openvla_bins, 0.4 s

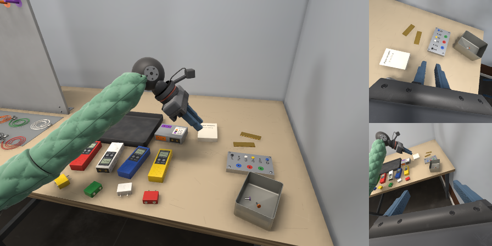R 26 179 95, 28 -2 96, 95 16 -27, 110. L 42 2 646, 67 64 37, -9 57 -82, 22. Camera 479, -3 -85 -52

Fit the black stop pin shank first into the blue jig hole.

128 128 128 128 128 128 255 170 151 119 120 110 133 52
